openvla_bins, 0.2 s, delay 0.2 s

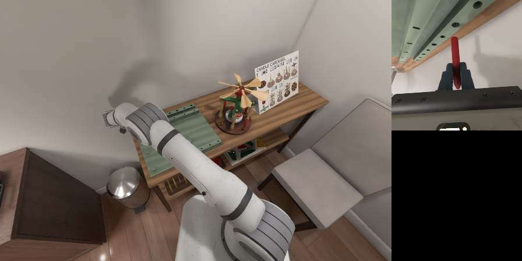R -309 -109 923, 32 -24 91, -92 -32 24, 13. Camera 776, 0 -61 -79

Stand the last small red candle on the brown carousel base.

171 125 128 128 150 155 19
